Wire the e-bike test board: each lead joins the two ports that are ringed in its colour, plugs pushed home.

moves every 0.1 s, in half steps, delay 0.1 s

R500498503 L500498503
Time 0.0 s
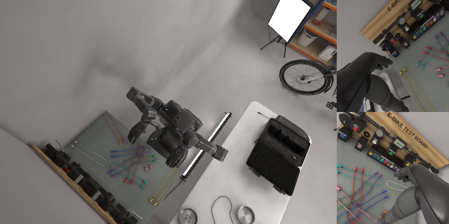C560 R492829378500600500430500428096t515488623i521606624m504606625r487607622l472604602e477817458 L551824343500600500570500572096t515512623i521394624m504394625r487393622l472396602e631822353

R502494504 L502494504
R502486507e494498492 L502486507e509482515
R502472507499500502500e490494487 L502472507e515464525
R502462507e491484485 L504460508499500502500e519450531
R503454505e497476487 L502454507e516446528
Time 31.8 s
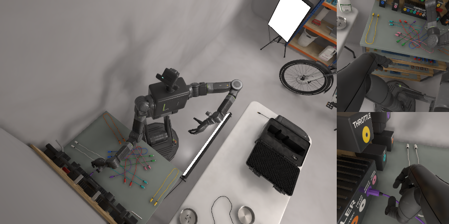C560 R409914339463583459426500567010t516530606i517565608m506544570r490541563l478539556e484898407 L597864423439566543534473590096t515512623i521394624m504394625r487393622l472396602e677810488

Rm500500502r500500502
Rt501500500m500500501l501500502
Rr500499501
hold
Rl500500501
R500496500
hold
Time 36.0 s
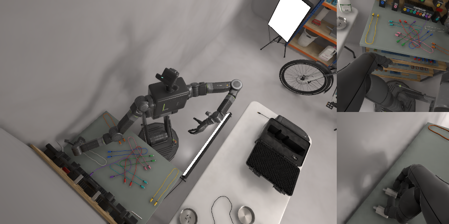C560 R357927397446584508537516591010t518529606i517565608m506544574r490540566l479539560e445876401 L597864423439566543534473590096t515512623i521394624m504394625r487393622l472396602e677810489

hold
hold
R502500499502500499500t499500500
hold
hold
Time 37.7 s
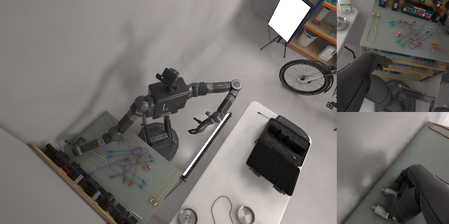C560 R358929397446584508537515592002t518534606i518558608m506544571r490540563l479539557e444876401 L597864423439566543534473590096t515512623i521394624m504394625r487393622l472396602e677810489

Rt502518489i504482488m500500497r500500497l500500498
Ri504481487m500500497l500500498
R500496500t503522485i506478483m500500497r500501497l500500498
R502482499t503525482i506475480m500500497l500501498
R506462498m500500497r500501498l500501498
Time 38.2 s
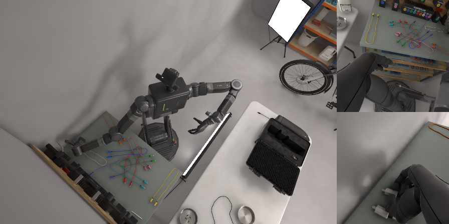C560 R358929397446584508537515591001t518534606i518558609m506544566r490540559l479540553e444876401 L597864423439566543534473590096t515512623i521394624m504394625r487393622l472396602e677810489

R514442492503494500500t503521486i505478483m500500497r500501498l500501498
R524432485506486498500t502517490i504482487r500501498l500501498
R537434476512472496500t502516490m500501498
R547440469519460496500t503519488i505480485m500502499r499501499
R561450459522452497500t503522486i505477482m500501500r499502500
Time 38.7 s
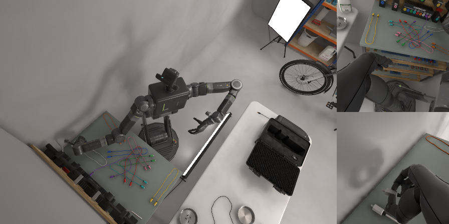C560 R362915394447584506528511595001t518535606i518558609m506544562r490542556l478542551e451880399 L597864423439566543534473590096t515512623i521394624m504394625r487393622l472396602e677810489

R570460450525448497500t503525483i506475479
R580470440527444500500t504527480i507473476m500500501
R584478435527444503500t505529477i508471473
R586488431523446505500
R584494428522448507500t505530477i508469472
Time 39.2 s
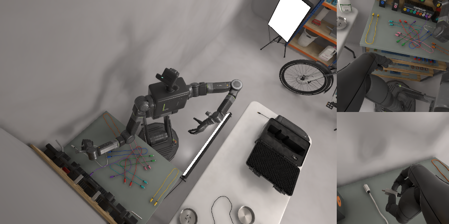C560 R380906381446584500483489598002t518535606i518559609m506545562r490543556l478542550e469892403 L597864423439566543534473590096t515512623i521394624m504394625r487393622l472396602e677810488

R580502426521452509500i508469471
R580506423520454511500e544524530
R576512421517456510500t504526481i508470474e535518524
R568518420514458510500t504523484i507472477e529512516
R563524416514462510500e525506507
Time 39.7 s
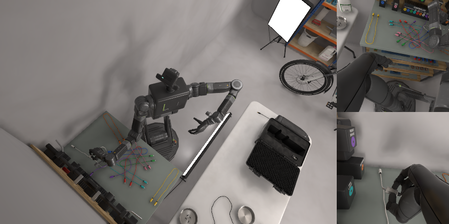C560 R400907361442581491446470579000t518537606i518560609m506545562r490543556l478542550e482899410 L597864423439566543534473590096t515512623i521394624m504394625r487393622l472396602e677810488

R556528413513466511500t503519487i506475481m500500499r500501498l500501499
R542530414509472509500t502515490i505479485m500500498
R526534420505478507500t501513492i504481487m500500499r500500499
R510532431502486503500t502518489i505480485l500500501
R497528443t502521487i505478483m500500501r500499501
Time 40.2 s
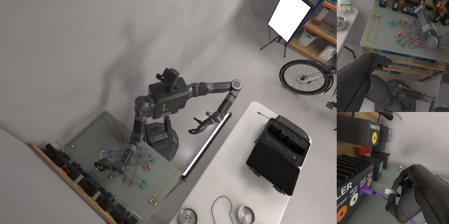C560 R413914340439577482430458558001t518535606i518558609m506545561r490544554l478543549e486898407 L597864423439566543534473590096t515512623i521394624m504394625r487393622l472396602e677810489

R490520458t503524484i506475480l501499501
R488514472t504527481i507473477m500500501
R492508486
Rt503523485i506476481m500500499r500501499l500501499
R498498501t502519489i505479485m500501498r500501498
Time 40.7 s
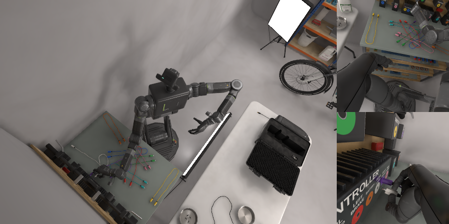C560 R411919329439577481429457556001t518535606i518558609m506545562r490543556l478542550e484894400 L597864423439566543534473590096t515512623i521394624m504394625r487393622l472396602e677810489

Rt501515492i504483488m500500499r500501499
hold
hold
Rm500500501r500500501l501499501
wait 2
R497500500502502499500
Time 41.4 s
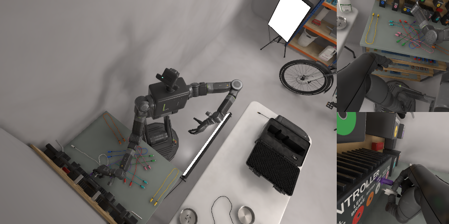C560 R411919329439577481429458556001t518535607i518557609m506546562r490544555l478542550e484894400 L597864423439566543534473590096t515512623i521394624m504394625r487393622l472396602e677810489

R495502496503502498500
R494502495503502498500
R494500495
R494498495
R497498495
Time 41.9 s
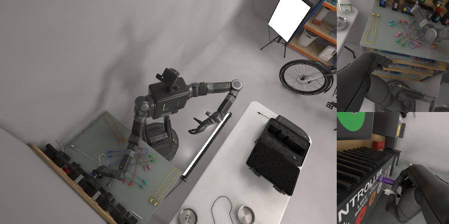C560 R410920329440578483429457556002t518535607i518557609m506546562r490544556l478542550e483892397 L597864423439566543534473590096t515512623i521394624m504394625r487393622l472396602e677810489

R497498495
R497498495
R494498495
R495498493t502517490i504481486m500500501
R497498495t503520488i505479484r500499500
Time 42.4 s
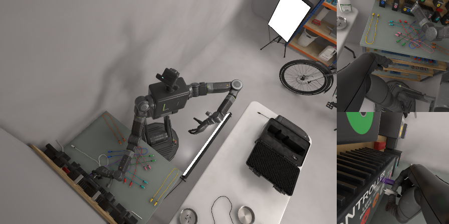C560 R409920327440578483429457556002t518535607i518557609m506546562r490544556l478542550e482891396 L597864423439566543534473590096t515512623i521394624m504394625r487393622l472396602e677810488

Rt503523485i506476481
Rt504526482i506474478
Rt505528479i508472474
Rt505531476i508471471
hold
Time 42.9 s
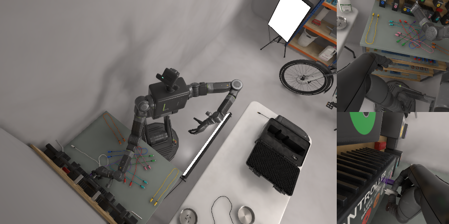C560 R409920327440578483429457556001t517535607i518558609m506546563r490543556l478542550e482891396 L597864423439566543534473590096t515512623i521394624m504394625r487393622l472396602e677810489

hold
R499494496495498503500t505529477
R499492491490496507500
R498490487490498510500
R496490483491502509500
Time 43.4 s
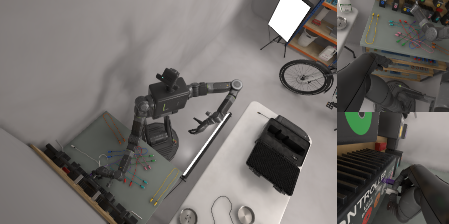C560 R409920326438576480429457556000t516538606i518560609m506546563r490543556l478542550e482892397 L597864423439566543534473590096t515512623i521394624m504394625r487393622l472396602e677810488

R493490480493504505500
R492490479495504503500
R492490479t508526480i509467470
R493490480
R496490483498500501500
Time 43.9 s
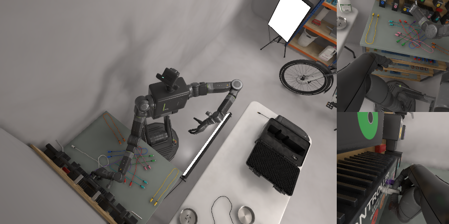C560 R408920324435574480432457560000t514539605i518562609m506546563r490543556l478542550e481889393 L597864424439566543534474590096t515512623i521394624m504394625r487393622l472396602e677810488

R496488483
R496488483t509526478i509466472
hold
hold
R499494491t506519486i506473483
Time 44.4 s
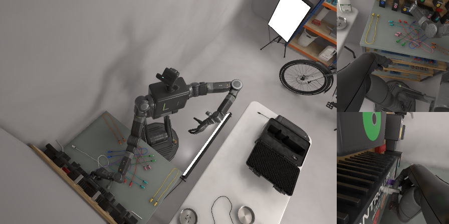C560 R408919324435574480433457561000t514540605i518562609m506546563r490543556l478542550e481888392 L597864424439566543534474590096t515512623i521394624m504394625r487393622l472396602e677810489

R500496500t502506496i502491496
R501498502t500499500i500501500
R503500500t500499500
R504500502500500500500t500498500i500502500
R505500504t500497500i500502500
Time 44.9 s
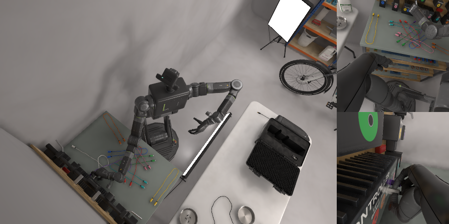C560 R409919324435573479433457560001t514538605i517564610m506546563r490543556l478542550e481889394 L597864423439566543534473590096t515512623i521394624m504394625r487393622l472396602e677810489

R509496509t500492501i499504499m500499502r500499502l500499501
R515490514t502493501i499503498m500499505r500498504l501497503
R522484524t503495501m500500506l500499504
R529480531t503498500i501498499m500500506r500499506l500499503
R530478535t502499500m500500505l500500506
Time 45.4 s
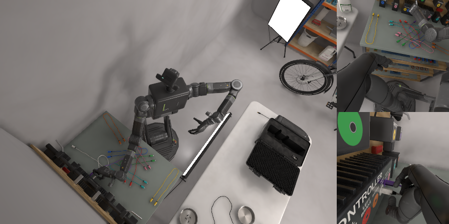C560 R412917328435573479433457560011t516531606i517568608m506545568r490541560l478540554e484892397 L597864423439566543534473590096t515512623i521394624m504394625r487393622l472396602e677810488

R530478532t501499500i500497500m500499505r500500504
R518486522
Ri500499500r500500502
hold
hold
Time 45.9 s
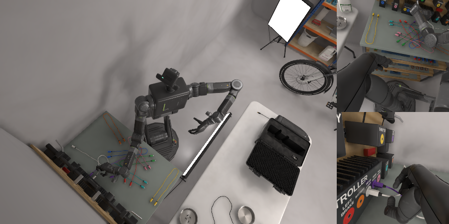C560 R417914333435573479433457560010t517530606i518565608m506544574r490541565l478540559e488897403 L597864423439566543534473590096t515512623i521394624m504394625r487393622l472396602e677810488

hold
R512488514t500497500i500502500r500500501
R524474530499500498500
R533458543490500493500
R532446546482498486500
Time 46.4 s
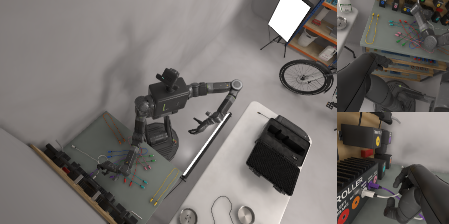C560 R420911337436574478432459561013t517527606i518566608m506544574r490541566l478540559e489898406 L597864423439566543534473590096t515512623i521394624m504394625r487393622l472396602e677810489

R529440541476498480500
R523444533472498478500
R515452521471500476500
R512466514471500476500
R506484508476500480500
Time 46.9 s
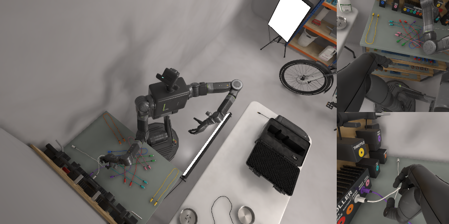C560 R427898344450577460426487566013t517527606i518567608m506544574r490541566l478540559e497901412 L597864423439566543534473590096t515512623i521394624m504394625r487393622l472396602e677810488

R503502505484500487500
R501506502493500493500
hold
hold
hold
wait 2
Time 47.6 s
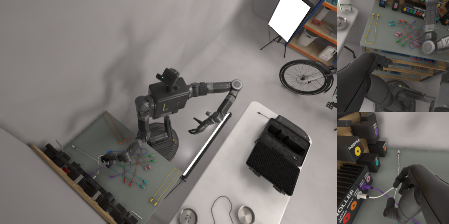C560 R428898345457577452425500567013t517527606i518567608m506544574r490541566l478540559e500900412 L597864423439566543534473590096t515512623i521394624m504394625r487393622l472396602e677810488

R497500500
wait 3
B502503499
B509513497
B519526494
B527537492
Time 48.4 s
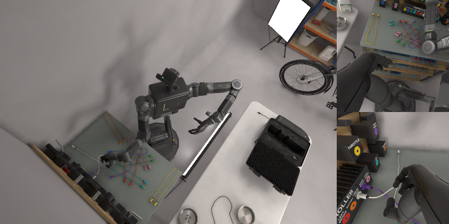C560 R428898345457577452426500567013t517527606i518567608m506544574r490541566l478540559e502900411 L598864423439567543534473590096t515512623i521394624m504394625r487393622l472396602e680810488

B532544491
B533546490
B530542491
B523532493
B513518496
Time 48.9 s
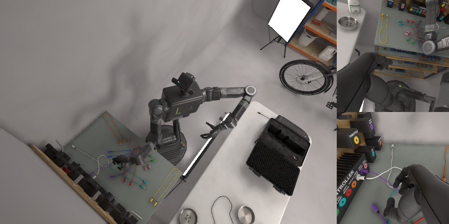C560 R453897342455576454428499569013t517527606i518567608m506544574r490541566l478540559e525900406 L625865414440566545538474589096t515512623i521394624m504394625r487393622l472396602e706810477

hold
R486502505499500498500
hold
hold
R512496496
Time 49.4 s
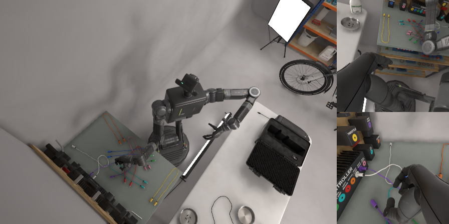C560 R454898342455577454429500570013t517527606i518567608m506544574r490541566l478540559e530900405 L627864413441567546538473589096t515512623i521394624m504394625r487393622l472396602e711810474

hold
hold
hold
hold
R492502519500482497500t500502500i500498500e486514534
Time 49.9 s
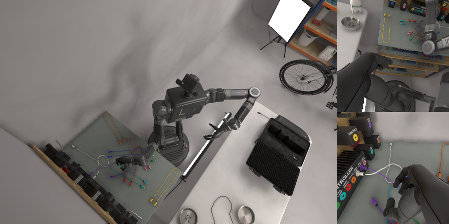C560 R456898341455576454428500570013t517527606i518567608m506544574r490541566l478540559e530900405 L629864412440566546538473589096t515512623i521394624m504394625r487393622l472396602e711810474

R489502539501464494500i500497499e456528577
R488504563499452493500t500508497i501492496m500500498r500500498l501500499e427532618
R486506577501448492500t500501499i500498499m500500501r500499500l501499500e412524642
R482506585501448492500t501506498i501494498m500500499r500500498l500500499e409506657
R484506583502452493500t500498502i499504502m500500501r500500501l500500501e410486661
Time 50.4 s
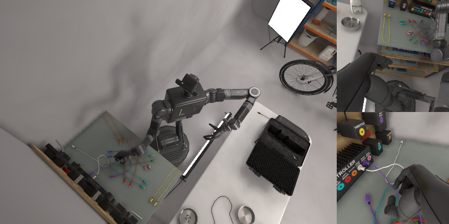C560 R454899352474578444411503546005t517532605i518561605m506544573r490540565l479539559e518906426 L628864412440566546538473589096t515512623i521394624m504394625r487393622l472396602e711810474

R486508579502454493500m500500501l500500501e417464663
R487512578505456494500i499504502e438452655
R487512578505456494500e464444642
R486514577505458494500t500499500e484440629
R487516578504458495500e490432621
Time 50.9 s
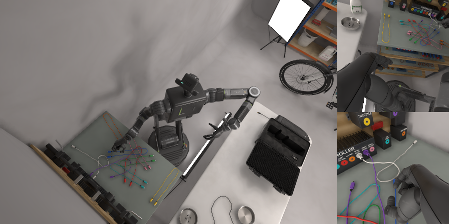C560 R451902373502581441401507507009t517530606i518564608m507544574r490540566l479539560e500897465 L628864413440566545538474589096t515512623i521394624m504394625r487393622l472396602e711810474

R487518578504458495500e494424613
R487522581505456494500e501424598
R484522581505454494500e497420584
R485526578505456496500e496428566
R485532572506458498500e503454543
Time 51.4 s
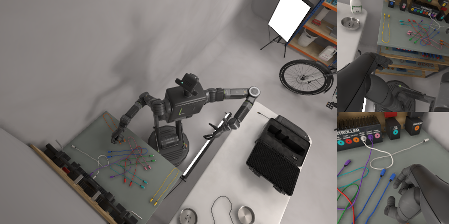C560 R449907394527583450406512470009t517530606i518564608m507544574r490540566l479539560e498879492 L628864413440566545538474589096t515512623i521394624m504394625r487393622l472396602e711810474

R488534560506462498500e513490513
R492536545503466498500e509506498
R496534528502476499500
R499530516502488499500
R502518506
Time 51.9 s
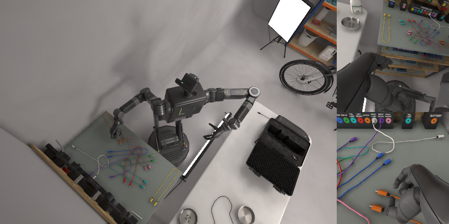C560 R446915409541583464419515443009t517530606i518564608m507544574r490540566l479539560e500874497 L628864413440566545538473589096t515512623i521394624m504394625r487393622l472396602e711810474

hold
R500500497
hold
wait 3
R502498496
hold
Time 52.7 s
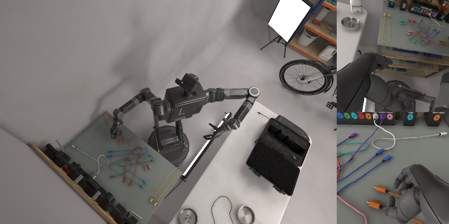C560 R446918410542584465420516442009t517530606i518564608m507544574r490540566l479539560e500874497 L628864413440566545538473589096t515512623i521394624m504394625r487393622l472396602e711810474

hold
hold
R503506485
R508516474
R509526465
R509534465501500502500
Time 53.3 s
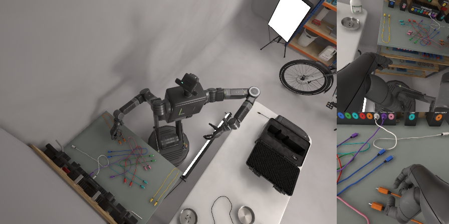C560 R447919407542584465420516442009t517530606i518564608m507544574r490540566l479539560e499875495 L628864413440566545538474589096t515512623i521394624m504394625r487393622l472396602e711810474

R506536472
R505534484
R502526493
R500518497
R500508500
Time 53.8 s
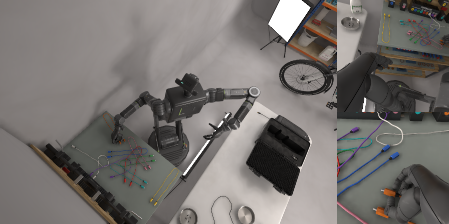C560 R448928402542584465420516442009t517530606i518564608m507544574r490540566l479539560e500880491 L628864413440566545538473589096t515512623i521394624m504394625r487393622l472396602e711810474

hold
R502502499
hold
Rt499500500
Rt499505500i500495500
Ri501495500
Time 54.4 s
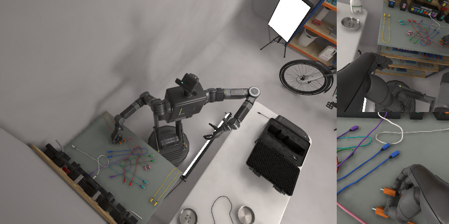C560 R448929402542584465420516442010t518529606i518564608m507544574r490540566l479539560e500880491 L628864413440566545538474589096t515512623i521394624m504394625r487393622l472396602e711810474

Ri501495500
Ri501495500
Rt499500500i500495500
Rt500503498i501494497m500500499r500500499
Rt502516490i504484488m500500497r500500497l500500498
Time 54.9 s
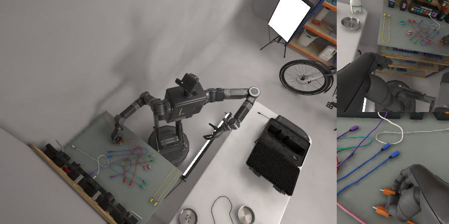C560 R448929402542584465420516442002t518533607i518558609m507544574r490540566l479539560e500880491 L628864413440566545538474589096t515512623i521394624m504394625r487393622l472396602e711810474

Rt504527481i506476479
Rt504529478i507474476m500500497r500500497l501500497
Rt504531477i508472475m500500497r500500497
Rt504531476m500500497l501501497
Ri508471474m500500497r500500497
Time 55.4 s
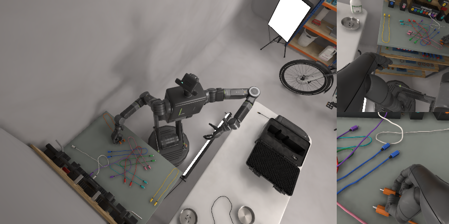C560 R448929402542584465420516442002t519534606i518558608m507544570r490540562l479539557e500880491 L628864413440566545538474589096t515512623i521394624m504394625r487393622l472396602e711810474

Rm500500497r500500497l500500498
Rt504529477m500500497l500500498
Rm500500497r500501497l500500498
R496492498
R493474498i508470473m500501498r499501498l500501498
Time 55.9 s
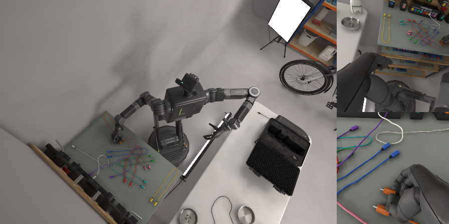C560 R448929402542584465420516442001t518535606i518559609m507544566r491540558l479540553e500880491 L628864413440566545538474589096t515512623i521394624m504394625r487393622l472396602e711810474

R484454499500502503500t504528479i508470475m500501498r499501499
R471440502498508504500t503524483i507473479m500501497r499501498
R451438502495520506500t502520486i506475482r500501498l500501498
R432442500493534513500t502516490i505479486m500501497r500501498
R418452493491544517500t501513492i504482488m500501499r500501499l500501499
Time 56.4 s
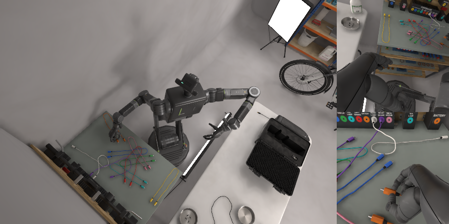C560 R442918403537585461416512447001t518536606i518559609m507545562r490542556l478541551e497877492 L628864413440566545538473589096t515512623i521394624m504394625r487393622l472396602e711810474

R411462483492550522500t501516490i504481487r500502500e507544457
R415474472493552523500t502519487i505479484m500500502
R428482462496550524500t503523485i506476481r500501501l500500501
R446490453497546522500t503525483i506475479m500499501
R458492446499544521500t504527480i507473476
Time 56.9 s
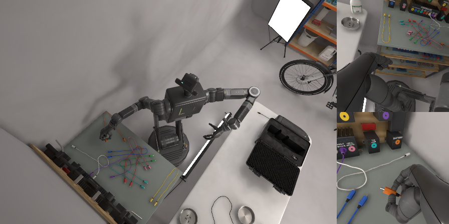C560 R420909398502585447401494485002t518535606i518558609m507546562r490544555l478542550e498888481 L628864413440566545538474589096t515512623i521394624m504394625r487393622l472396602e711810474

R469496441500542520500t505530477i508471473
R480498435504540518500
R489500427504538518500t504529477i508471472
R500502419505536516500e529532371
R508506410507534515500e532520371
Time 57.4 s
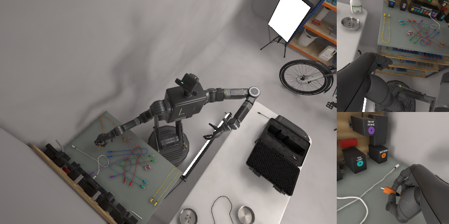C560 R411908383470583452405477521000t518536606i518559609m507545562r490544556l478542551e503902452 L628864413440566545538473589096t515512623i521394624m504394625r487393622l472396602e711810474

R514506403507534515500e532510371
R521508397507532515500e533498373
R529510394508532514500t504527479e527488378
R532512391507528512500
R531516390506524511500
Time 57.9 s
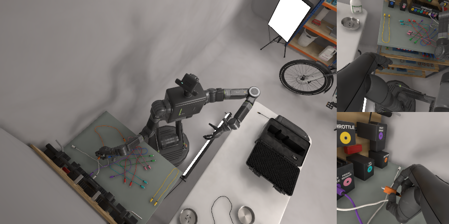C560 R414910359448580469418465545000t518537606i518559609m507545562r490544556l478542551e511904419 L628864412440566545538473589096t515512623i521394624m504394625r487393622l472396602e711810474

R526518394505518509500
R519520404505512506500
R512522417502506503500
R504522431
R498520446
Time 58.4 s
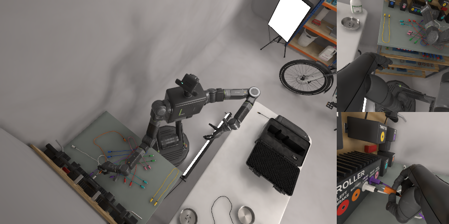C560 R420915333439577480428457555000t518537606i518559609m507545562r490544556l478542551e511895396 L628864412440566546538473589096t515512623i521394624m504394625r487393622l472396602e711810474

R493516462t503525482i507471475
R494510476
Rt503521486i507474479m500501499r499500499l500500499
Rt502517489i505477482m500501498r499501498l500501498
R501498502t501513492i504480486l500501499
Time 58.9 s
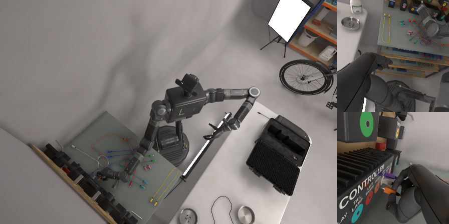C560 R419919324439577480428457555000t518537606i518559609m507545562r490544556l478542551e507889388 L628864412440566546538473589096t515512623i521394624m504394625r487393622l472396602e711810474

Rt501513493i504482488m500499500
Rr500500501l501499501
hold
R498500501503502498500
R494504499505504496500
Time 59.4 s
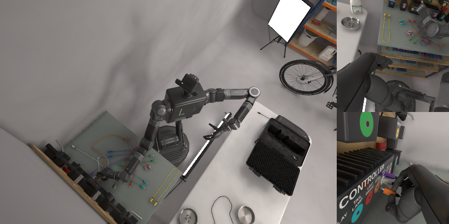C560 R419919324439577480428457555001t518535607i518557609m507545561r490544555l478542550e507889388 L628864412440566546538473589096t515512623i521394624m504394625r487393622l472396602e711810474

R493504498505504496500t501515492i504484488m500500501r500499500
R494502495
R494498495
R496498495
R496498495
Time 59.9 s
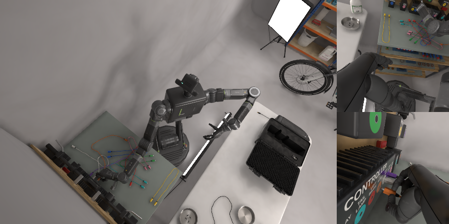C560 R418920323440578483429457555001t518535607i518557609m507545562r490543556l478542550e505886385 L628864412440566546538473589096t515512623i521394624m504394625r487393622l472396602e711810474

R496496495
R496496495
R496498495
R498498494t502518490i505481486m500500501
Rt503521487i505479483
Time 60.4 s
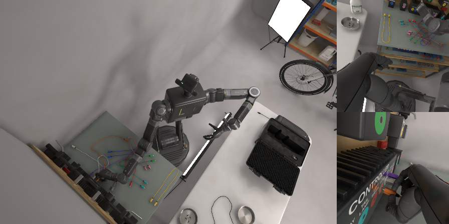C560 R416920323440578483429457556001t517535607i518557609m507545562r490543556l478542550e503884384 L628864412440566546538473589096t515512623i521394624m504394625r487393622l472396602e711810474

Rt503524484i506476480
Rt504526482i507474477
Rt505529479i508472474
Rt505530477i508471472
R501494492495500504500i508471472
R501492489491502507500
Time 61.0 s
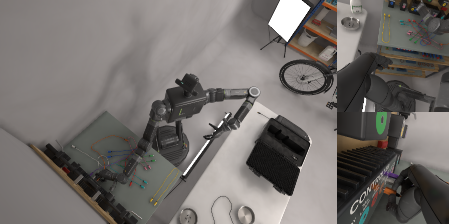C560 R417920322440578483429457556001t517536607i518558609m507545563r490543556l478542550e503884384 L628864412440566546538473589096t515512623i521394624m504394625r487393622l472396602e711810474

R498490484489504509500
R495490481492506506500t506527479i509469471
R496488478494506505500
R494488476495504504500
R494490479497502502500
